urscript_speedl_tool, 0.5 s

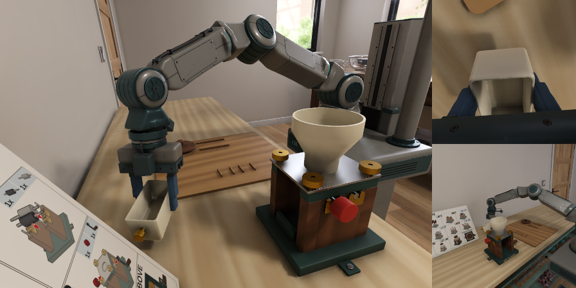R -134 284 386, 0 99 -14, 99 -1 -12, 57. Base. Camera 342, -2 39 92, 100 6 0

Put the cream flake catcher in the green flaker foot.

speedl(in_tool([0.008, 0.071, 0.011, -0.27, -0.15, -1.34]), a=5)
rq_move(146)
set_base([0.000, 0.000, 0.000])
